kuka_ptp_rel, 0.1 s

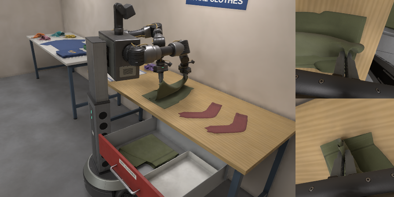R joints 94 -5 -115 58 -52 4 -33, 680 25 273, 31 19 -93, 21 -97 -12, 5. L joints 103 -13 -97 109 -69 3 135, 344 -119 341, 2 -17 -99, -98 -21 2, 4. Torso joints 773. Base. Camera -493 -1484 968, 42 79 -44, 89 -45 4

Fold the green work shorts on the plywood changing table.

R: PTP_REL {A1 0.33, A2 -0.25, A3 0.34, A4 0.08, A5 -0.27, A6 0.12, A7 0.36}
R: GRIP(0.0)
L: PTP_REL {A1 1.35, A2 0.80, A3 0.93, A4 0.81, A5 -0.65, A6 2.46, A7 0.54}
L: GRIP(0.0)
